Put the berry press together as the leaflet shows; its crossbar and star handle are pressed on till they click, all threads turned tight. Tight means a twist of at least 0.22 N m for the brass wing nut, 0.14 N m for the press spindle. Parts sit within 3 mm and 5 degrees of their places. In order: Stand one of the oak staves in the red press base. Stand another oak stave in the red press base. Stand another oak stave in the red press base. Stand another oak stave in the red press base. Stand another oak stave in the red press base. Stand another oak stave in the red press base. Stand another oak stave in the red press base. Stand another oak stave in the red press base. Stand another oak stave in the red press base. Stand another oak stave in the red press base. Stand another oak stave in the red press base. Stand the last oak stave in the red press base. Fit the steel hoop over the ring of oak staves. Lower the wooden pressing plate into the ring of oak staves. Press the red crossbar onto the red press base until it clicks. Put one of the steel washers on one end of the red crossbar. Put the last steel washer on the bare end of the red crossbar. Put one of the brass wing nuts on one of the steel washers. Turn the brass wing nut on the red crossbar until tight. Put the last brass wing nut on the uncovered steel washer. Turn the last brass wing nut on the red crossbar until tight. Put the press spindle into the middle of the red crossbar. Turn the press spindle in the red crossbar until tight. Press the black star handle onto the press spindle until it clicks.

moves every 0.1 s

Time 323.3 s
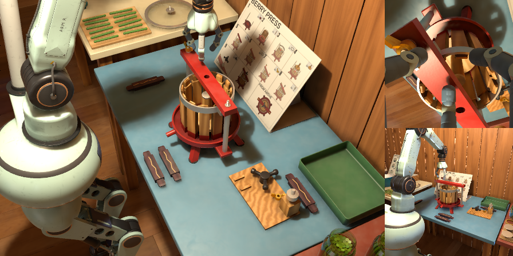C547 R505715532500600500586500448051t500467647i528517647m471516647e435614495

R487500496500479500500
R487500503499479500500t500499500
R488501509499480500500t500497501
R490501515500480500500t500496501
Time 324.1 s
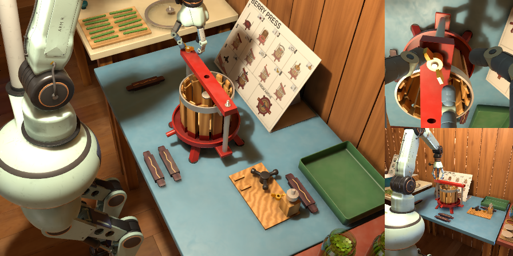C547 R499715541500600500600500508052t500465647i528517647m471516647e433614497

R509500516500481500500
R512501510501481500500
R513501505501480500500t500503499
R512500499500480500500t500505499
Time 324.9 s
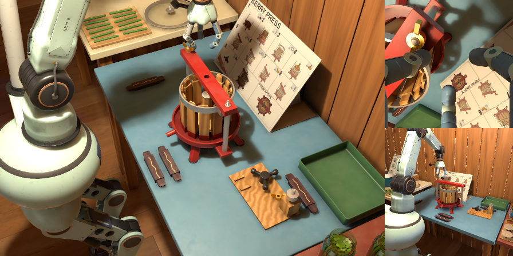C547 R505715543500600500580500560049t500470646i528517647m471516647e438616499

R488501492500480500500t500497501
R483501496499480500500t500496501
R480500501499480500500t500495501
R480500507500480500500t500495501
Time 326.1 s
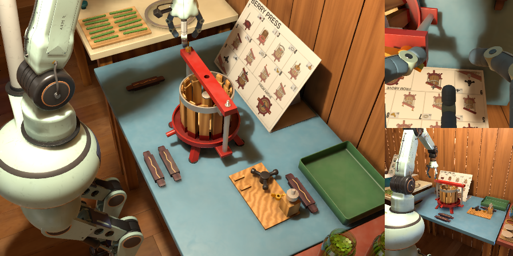C547 R493715551500600500497500600051t500466647i528517647m471516647e432614500

hold
hold
hold
R504500497500492500500
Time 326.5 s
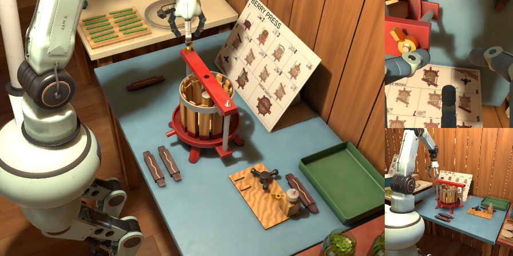C547 R494716551500600500493500600049t500469646i528517647m471516647e433615500

R508501494500483500500t500499501
R507501490500480500500
R503501486500480500500t500496501
R497500484500480500500t500495501
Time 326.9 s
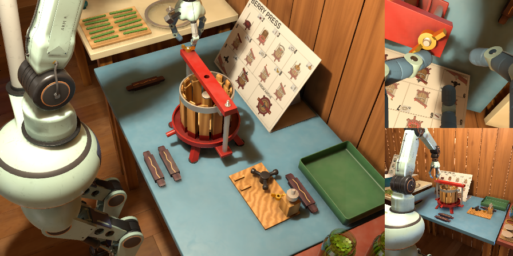C547 R496716547500600500466500594048t500471646i528517647m471516647e433615499

R491500483500480500500t500494501
R486500484500481500500t500494501
R483500487500481500500t500496501
R481500491500480500500
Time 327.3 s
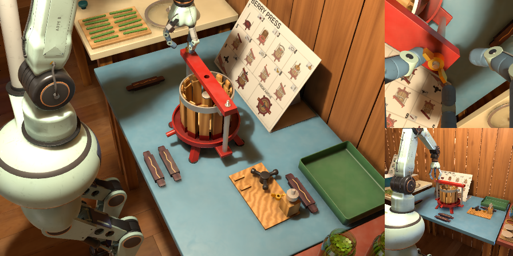C547 R491716541500600500440500580052t500464647i528517647m471516647e428612495

R481500496499480500500
R483500501499481500500t500502500
R486500506500482500500t500503499
R492501509500488500500t500505499
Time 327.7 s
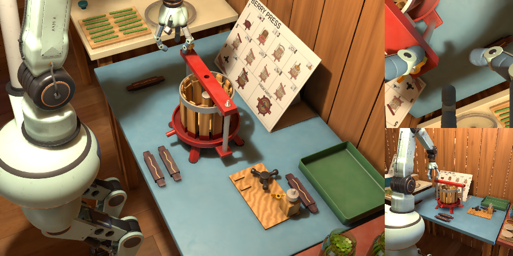C547 R484716540500600500421500561054t500462648i528517647m471516647e424610492

R499500513500499500500
R506500516500520500500t500506499
R512500518501539500500t500506499
R517500517501548500500t500505499
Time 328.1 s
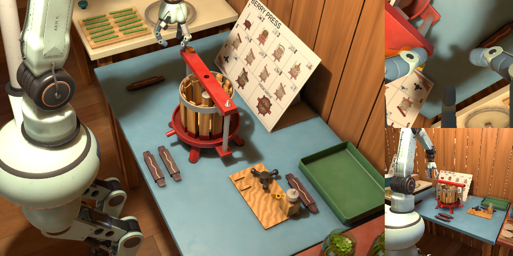C547 R485716546500600499437500578051t500466647i528517647m471516647e427612496

R520500514501550500500
R522500510501550500500
R523500506501550500500
R524500501500550499500t500502499
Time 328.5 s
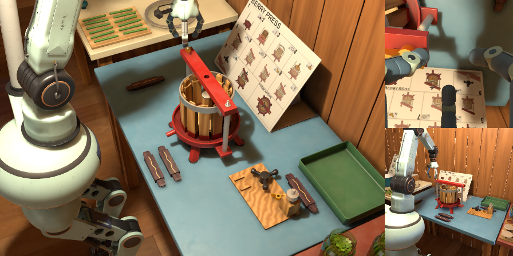C547 R493716550499600500508500600050t500468647i528517647m471516647e433615500

R524500497500550499500
R523500493501549499500
R522500489500545499500
R516499491500529500500
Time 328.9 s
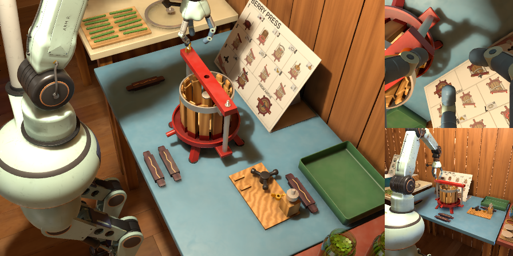C547 R501716549500600500573500569051t500466647i528517647m471516647e437617501

R509500494
R506500495500501499500t500505499
hold
Rt500506499
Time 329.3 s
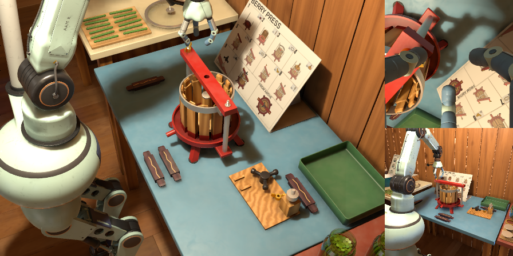C547 R502716548499600500579500561052t500465647i528517647m471516647e438617501

hold
Rt500506499
R504500497t500501499i504502500m496503500
R500500499t500500499
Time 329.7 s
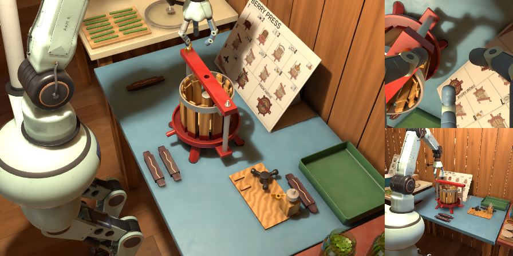C547 R502716548499600500579500561051t500466647i528517647m471516647e438617501

R497497500t500499499i504502500
R498490499t500498499m498501500
R503485494500498500500
R515488482500496500500t500498500
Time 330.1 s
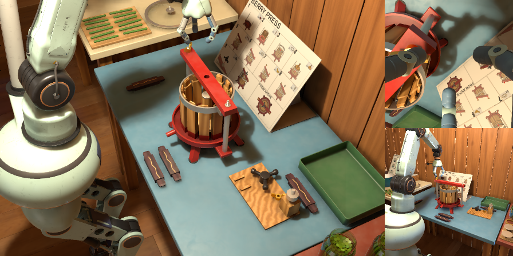C547 R502712547500600500578500562059t500464646i533519647m467519647e436616500

R526494470499494501500t500498501
R532502461499493502500
R533507457500493502500
R533509456500492501500
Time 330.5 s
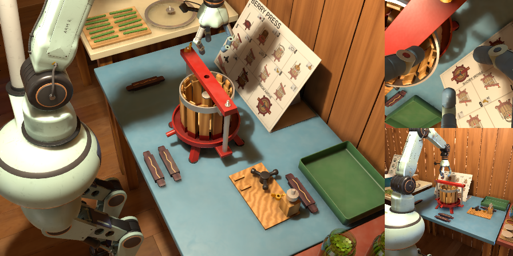C547 R515712531497600500572502570060t500462646i533519647m467519647e442618497

R531509455499492501500
R530509453499492502500
R529509453499492502500
R527509453499492501500
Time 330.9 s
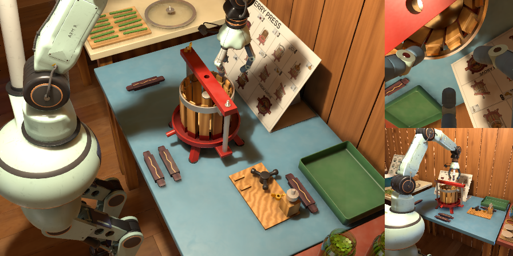C547 R528716511494600500562504578060t500462647i533519647m467519647e452623493

R526509451499492501500
R524509450499492501500
R522513452500493501500
R520521455500493501500
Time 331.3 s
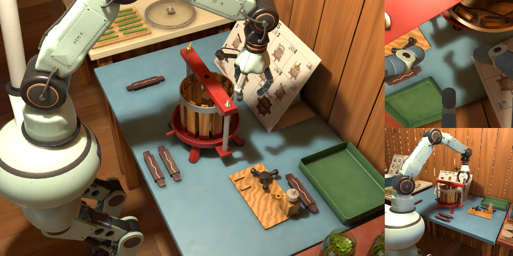C547 R539721489492600499552505585060t500462647i533519647m467519647e461629486

R518529457499493501500
R515535460499494501500
R513538462500495501500
R512538463500495501500
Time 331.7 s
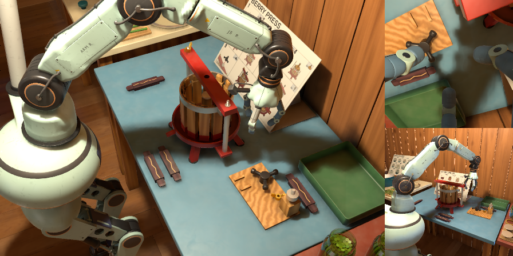C547 R546735471489599498544506590060t500462647i533519647m467519647e472639479

R512540461500494501500
R511540461500494501500
R510539462500494500500
R509539461500495500500
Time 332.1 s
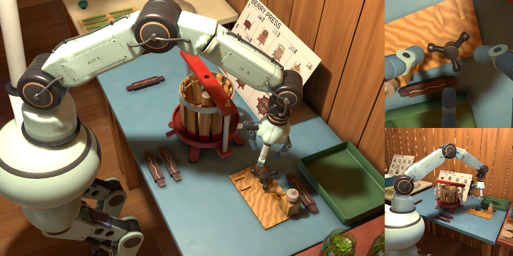C547 R550753454487599498535506593060t500462647i533519647m467519647e481652470

R508537463499495501500
R507535468499495501500
R505528477500497500500
R502514489
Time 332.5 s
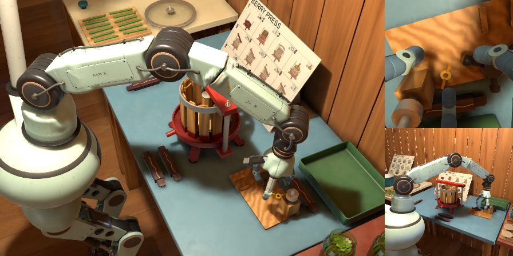C547 R553767441486599497529507595060t500462647i533519647m467519647e487666462

hold
hold
R500500500
R500504500
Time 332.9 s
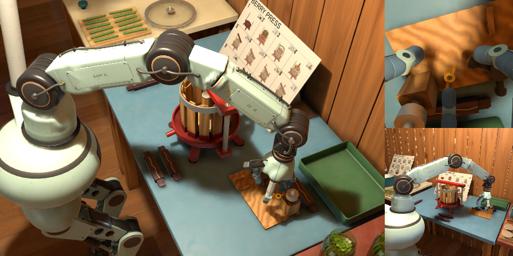C547 R553769439486599497529507596060t500462647i533519647m467519647e487667462

R499512500
R498517500
R499515500
R500510500
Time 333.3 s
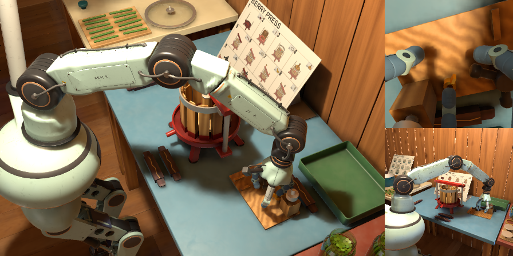C547 R553775439486599497529507595060t500462647i533519647m467519647e488669461

R500506500
R500504501
R501502503
R502502506
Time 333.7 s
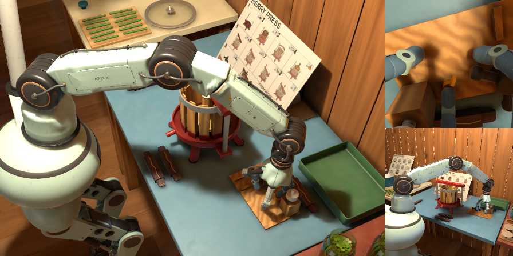C547 R553776440487599497529507595060t500462647i533519647m468518646e488670462

R503502509
R503502511
R503502509m498504501
R502501506m498505501
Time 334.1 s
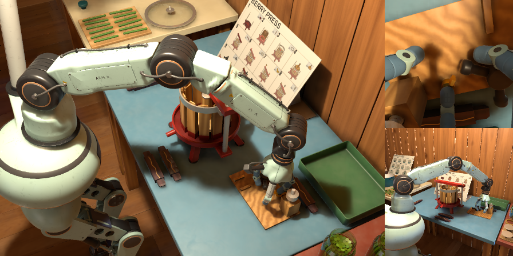C547 R554776443487599497529507595058t500462647i533519647m469516646e489671463

hold
R500500502m497506501
R500496501
R500490500m497505501
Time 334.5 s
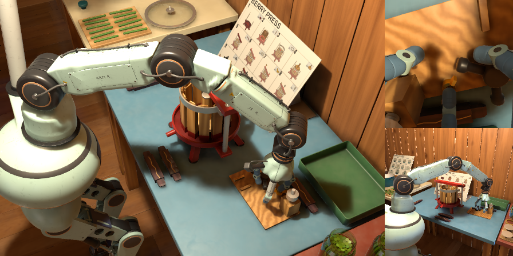C547 R555775444487599497529507595061t500462647i533519647m467521647e489670464

R500483500m499500500
R500481500m501498500
R500488500m501497500
hold
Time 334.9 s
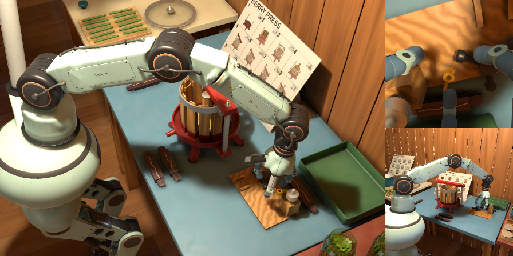C547 R555769444487599497529507595061t500462647i533519647m466521647e487667464

hold
R504491501499509498500t500503500i497498500m503498500
R508485502498520496500t500512500i490494500m511494500
R512493502499531494500t500512500i490494500m511494500
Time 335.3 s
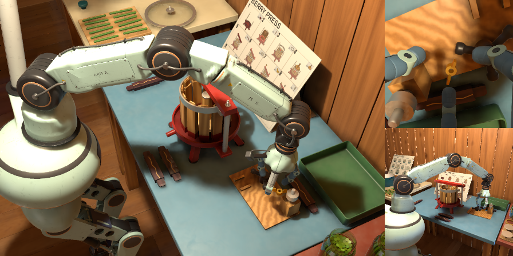C547 R557766445489599497543507590054t500466647i530518647m469518647e487665465

R515508503499538492500t500506500i496497500m505497500
R516516503500537492500t500510496i486492494m514492494
R513515503500531494500t500503500i496498500m503498500
R507509501500518496500t500511496i486492494m514492494
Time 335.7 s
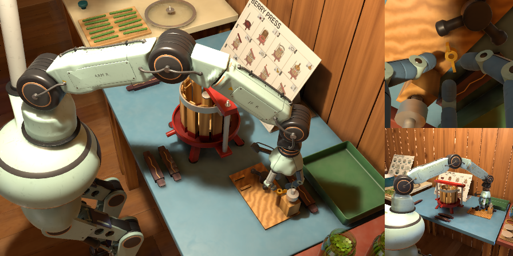C547 R563770446498600500583501556027t500478645i518510644m482511644e488668464

Rt500519491i478487487m523486486
R500500500t500503499i496497498m505497498
R500500500500500500500t500491504i510506505m490506505
hold
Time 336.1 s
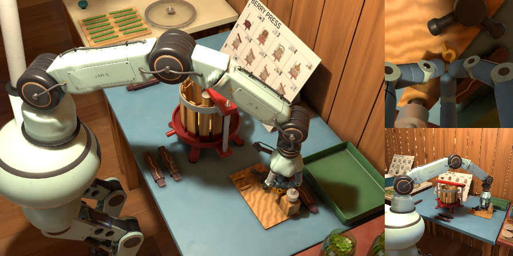C547 R564771446500600500586500551010t500484643i511505641m490505641e488668464

Ri510507505
Rt500498501
hold
hold
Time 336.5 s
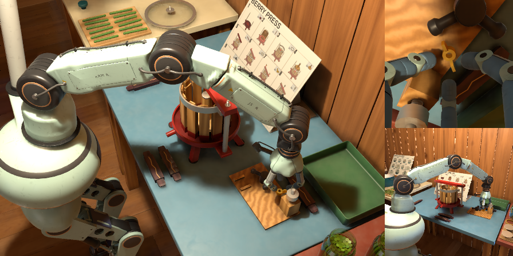C547 R564771446500600500586500551031t500476647i520512646m480512646e488668464

hold
hold
R500508501500502500500
R500515501500504500500
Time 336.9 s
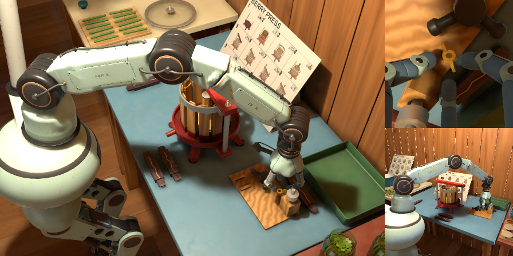C547 R563773446500600500586500550032t500476647i520512646m480512646e488669464

R500516501500504500500
R500513501500503500500
R500510500500502500500
R500508500
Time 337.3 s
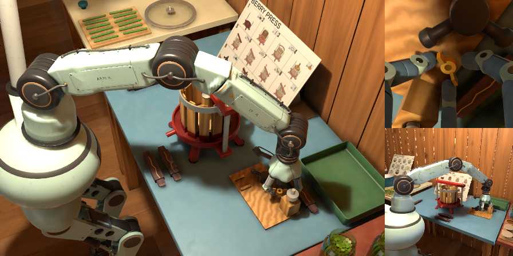C547 R563779446500600500589500546032t500476647i520512646m480512646e489673464

R500505500
hold
hold
Rt500505500i497498500m503498500
hold
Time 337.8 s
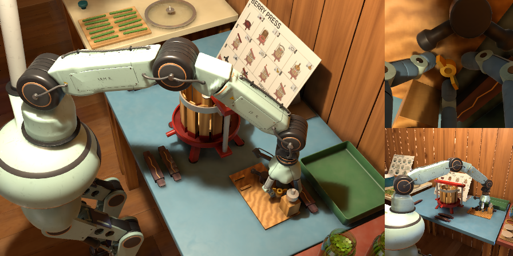C547 R563780446500600500589500546031t500477647i520512646m480512646e490673464

Rt500505500i497498500m504498500
Rt500505500i496498500m504498500
Rt500505500i496498500m504498500
Rt500505500m504498500
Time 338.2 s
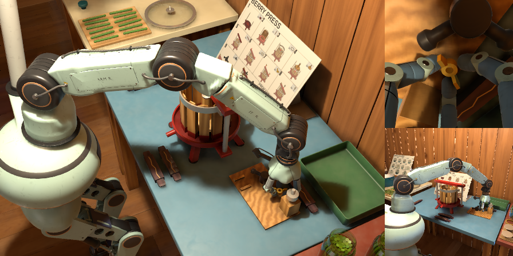C547 R563780446500600500589500546020t500484647i516510646m484509646e490673464

Rt500505500i496498500m504498500
Rt500501500i501500500m504497500
Rt500499500m504497500
Rt500502499i499498499m501499499
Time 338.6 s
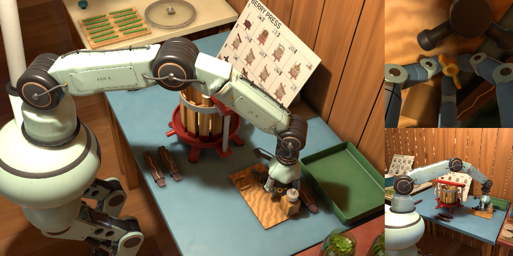C547 R563780446500600500589500546016t500485647i516510647m487507647e490673464

Rt500507497i492495497m505497497
Rt500511495i487493494m509495494
Rt500511495i486493494m511494494
R500497500t500508496i490494495m509495495
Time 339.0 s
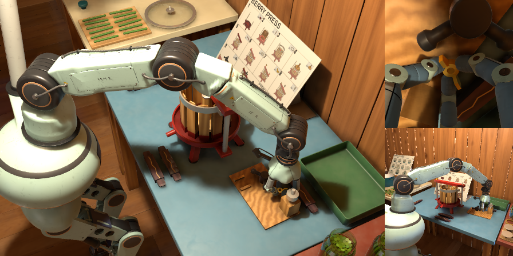C547 R563780446500600500589500546013t500487646i514509646m488507646e490673464

R500492500
R500486500
R500482500
R500481500
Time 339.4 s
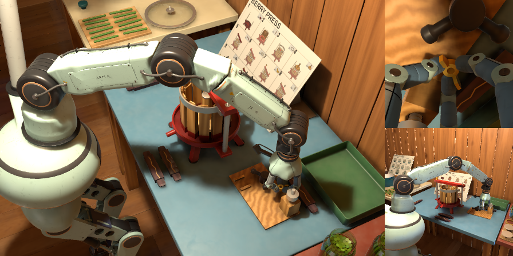C547 R563776446500600500589500546013t500487646i514509646m488507646e489670464

R500484500
R500490500
hold
hold
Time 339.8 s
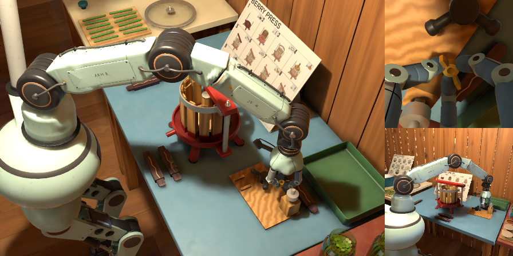C547 R563770446500600500589500546013t500487646i514509646m488507646e488667465

hold
R494486504
R488471509
R483461513
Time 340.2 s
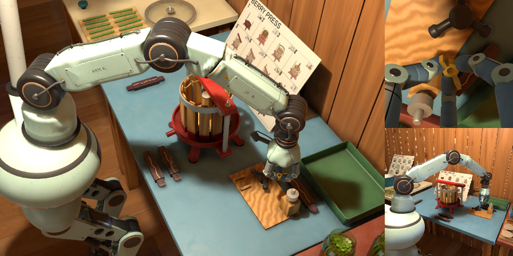C547 R560762449500600500589500546013t500487646i514509646m488507646e485661466

R479458516
R478456516t500509496i488493494m511495494
R478456517t500510495i487492492m513494493
R477457517i486491492
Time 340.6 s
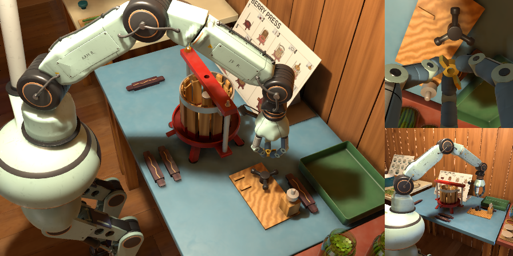C547 R552745455501600499589500546013t500488646i514509646m488507646e475643471

R476457518m513493493
R476458518
R476458519i486492492
R475460519
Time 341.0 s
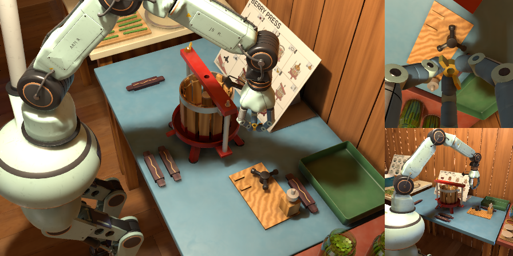C547 R541727463501600499589500546013t500488646i514508646m488507646e462629476

R474460520
R471465522
R470471523
R474480520
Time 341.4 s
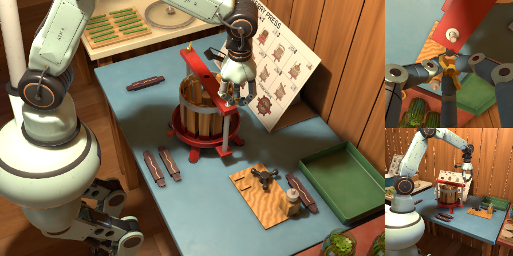C547 R528710473501600499589500546012t500488646i514508646m488507646e446618481

R480490515
R489496508t500509496i488494494m511494494
Rt500507497i490495495m509496495
hold
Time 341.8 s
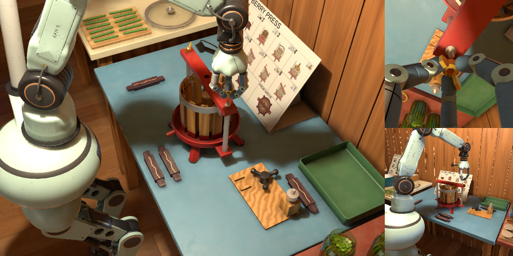C547 R523708476500600499589500546013t500487646i514509646m488507646e441615483

hold
R500507501
R500514502
R501513501
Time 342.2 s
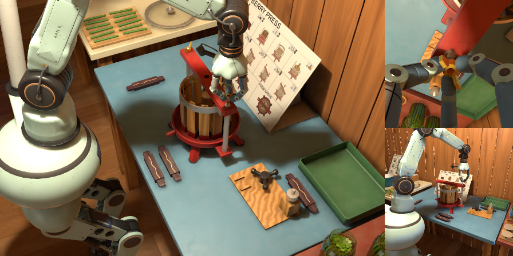C547 R523712477500600500589500546013t500487646i514509646m488507646e442616483

R501508499
R501504499
R501503499
Rt500508496i489493494m511495494
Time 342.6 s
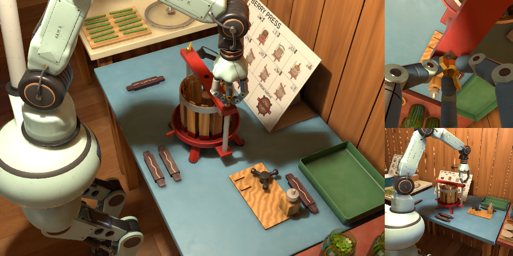C547 R524713477500600500589500546013t500488646i514509646m488507646e443616482

R501503499t500509496i488492494m513494494
R500504499t500510495i486492492m514493492
R500504500m514493493
R500505500i486492493
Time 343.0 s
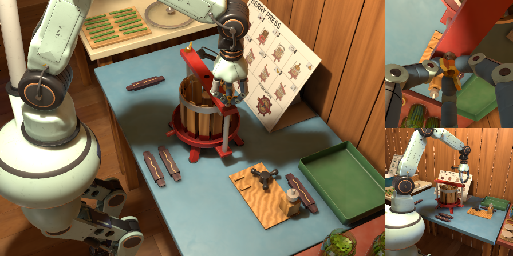C547 R524714477500600500589500546012t500488646i514508646m488508646e443617482

hold
R500505500
hold
hold
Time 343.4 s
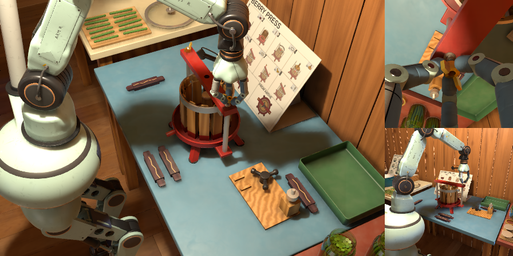C547 R524714476500600500589500546012t500489645i514508646m488508647e444617482

R500501500
R500497500t500508497i486494493m514492492
R500492500
R500487500t500507497i487495494m513493492
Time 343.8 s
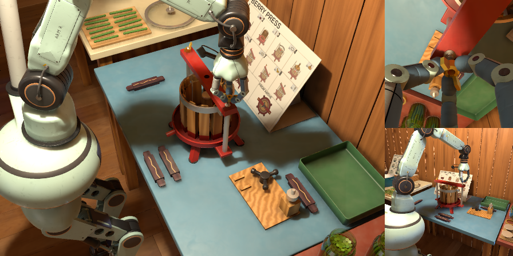C547 R524712476500600500589500546012t500489646i514508646m487508647e443616482

R500488500t500505498i489496495m511494494
R500491500
hold
Rt500506497m511495494
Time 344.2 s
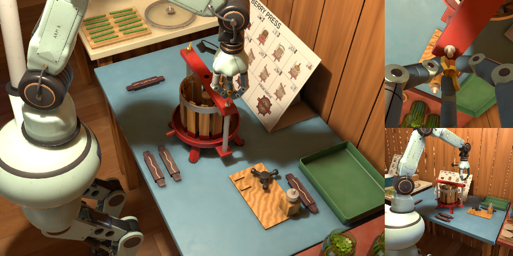C547 R524708476500600500589500546013t500488647i514509646m487507646e442616483

R500500500
hold
R500501500
R498507500
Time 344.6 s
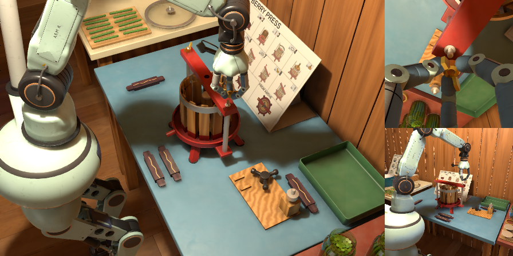C547 R524709476500600500589500546013t500488646i513509646m487507646e442616482

R497513501
R498511501
R500507500
R501504499m512496494
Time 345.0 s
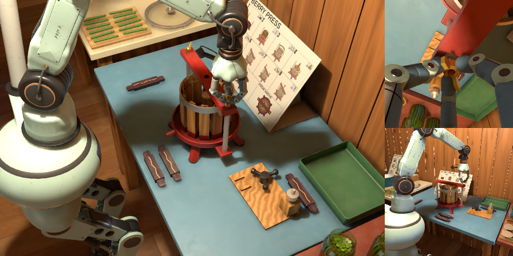C547 R523713477500600500589500546013t500488646i513509646m487507646e443616483

R501503499
R501502499
hold
R501502500
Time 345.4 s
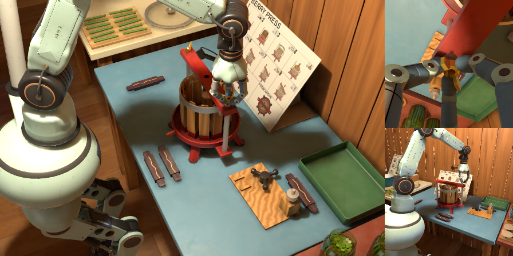C547 R523714476500600500589500546013t500488646i514509646m487508646e443616482

Rt500506497i488495494m513495493
R500502500t500508496i486495493m515494492
R500503499i485494492m516493491
Rt500507497i487495494m514494493
